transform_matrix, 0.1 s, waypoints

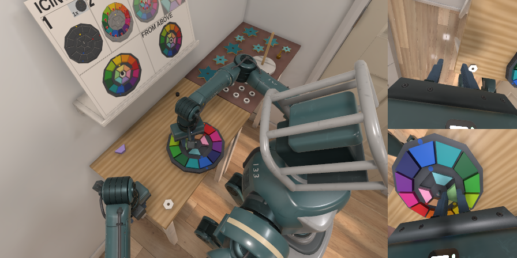R 388 15 50, 0 0 -100, 53 85 0, 21. L 349 321 97, 1 0 -100, -3 -100 0, 43. Base. Camera 123 359 819, 31 -45 -84, -80 -59 2
right matrix: -0.846 0.534 0.002 0.388 0.534 0.846 0.001 0.015 -0.001 0.001 -1.000 0.050; gripper: 0.021
left matrix: 1.000 -0.030 0.006 0.349 -0.030 -1.000 -0.003 0.321 0.006 0.003 -1.000 0.097; gripper: 0.043
base: 0.000 0.000 0.000

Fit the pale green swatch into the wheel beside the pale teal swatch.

right matrix: -0.856 0.517 0.008 0.384 0.517 0.856 0.006 0.017 -0.004 0.009 -1.000 0.049; gripper: 0.018
left matrix: 1.000 -0.031 -0.002 0.349 -0.031 -1.000 -0.006 0.321 -0.002 0.006 -1.000 0.097
base: 0.001 0.000 0.000
